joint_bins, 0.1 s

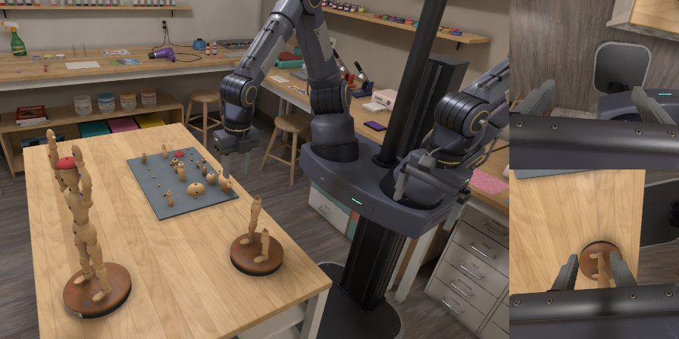R joints -25 34 -19 101 -12 51 -66, 460 -148 214, -1 0 -100, -99 11 1, 45. L joints 1 -14 0 137 -23 59 13, 240 255 265, 0 0 -100, 0 -100 0, 110. Torso joints 592. Base. Camera 923 499 707, -54 -66 -52, -80 60 7

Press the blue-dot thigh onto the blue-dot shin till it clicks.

138 125 127 129 127 127 118 103 128 128 128 128 128 128 128 255 128 128 128 128
